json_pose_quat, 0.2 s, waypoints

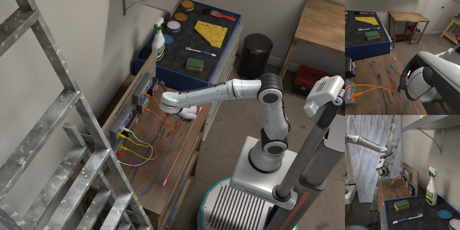R 544 13 195, 36 -14 -92, -68 -72 -15, 0, tips 24 59 153, 27 75 156, 9 61 104, -14 57 92, -30 56 83. Base. Camera 177 1174 1737, 20 -58 -79, -92 -38 5
{"arm": {"position": [0.544, 0.013, 0.195], "rotation": [0.003, -0.906, 0.375, -0.195], "gripper": 0.000, "thumb": [0.024, 0.059, 0.153], "index": [0.027, 0.075, 0.156], "middle": [0.009, 0.061, 0.104], "ring": [-0.014, 0.057, 0.092], "little": [-0.030, 0.056, 0.083]}, "base": [0.000, 0.000, 0.000]}

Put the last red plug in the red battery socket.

{"arm": {"position": [0.548, -0.006, 0.177], "rotation": [-0.029, -0.863, 0.470, -0.185], "thumb": [0.028, 0.081, 0.140], "index": [0.032, 0.055, 0.142], "middle": [0.009, 0.061, 0.099], "ring": [-0.014, 0.057, 0.088], "little": [-0.029, 0.057, 0.079]}}
